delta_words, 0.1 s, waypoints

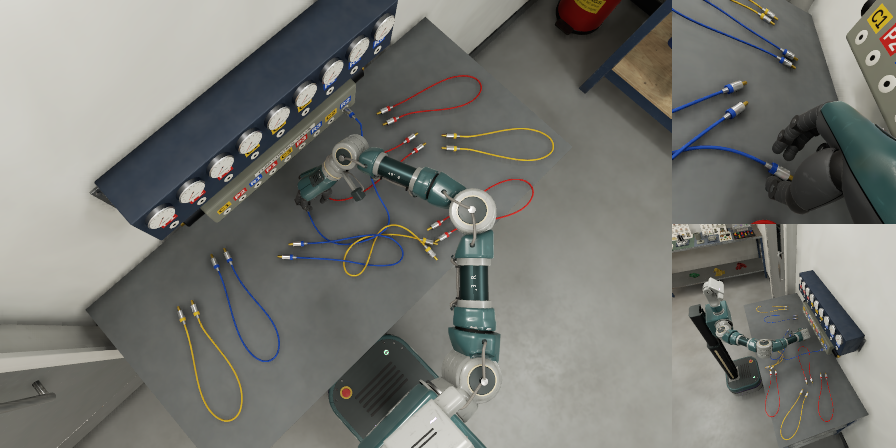R -59 1243 347, 0 99 -13, -94 -4 -35, 24, tips 15 27 124, 23 66 125, 7 66 125, -10 40 66, -21 39 60. Base. Camera 1322, 0 97 22, 100 0 0

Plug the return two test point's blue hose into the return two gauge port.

R left 40 down 21 away 25 tipaway 1 ccw 1 open 1t500501500i499499499r500500500l500500500 B500500500
